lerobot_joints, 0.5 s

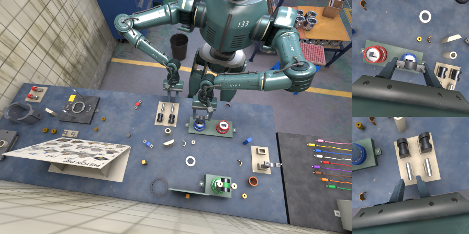R joints 92 53 -120 133 45 -62 78, 389 -172 886, 41 10 -91, 27 -96 1, 32. L joints 103 14 -112 101 80 -74 105, 469 26 958, 32 9 -94, 26 -97 0, 66. Torso joints 416. Base. Camera 814 56 1697, -37 -19 -91, -38 92 -4
{"right_j1.pos": 92.2, "right_j2.pos": 53.0, "right_j3.pos": -119.8, "right_j4.pos": 132.7, "right_j5.pos": 44.7, "right_j6.pos": -62.0, "right_j7.pos": 78.5, "right_grip.pos": 29, "left_j1.pos": 103.5, "left_j2.pos": 14.0, "left_j3.pos": -111.8, "left_j4.pos": 101.5, "left_j5.pos": 79.6, "left_j6.pos": -73.8, "left_j7.pos": 104.5, "left_grip.pos": 60, "t1.pos": 416.0, "forward.pos": 0.0, "left.pos": 0.0, "turn_left.pos": 0.0}

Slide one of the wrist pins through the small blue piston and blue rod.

{"right_j1.pos": 85.6, "right_j2.pos": 50.8, "right_j3.pos": -120.9, "right_j4.pos": 128.7, "right_j5.pos": 37.3, "right_j6.pos": -59.7, "right_j7.pos": 82.1, "right_grip.pos": 29, "left_j1.pos": 103.6, "left_j2.pos": 14.0, "left_j3.pos": -111.6, "left_j4.pos": 101.6, "left_j5.pos": 79.7, "left_j6.pos": -73.9, "left_j7.pos": 104.5, "left_grip.pos": 49, "t1.pos": 415.3, "forward.pos": 0.0, "left.pos": 0.0, "turn_left.pos": 0.0}
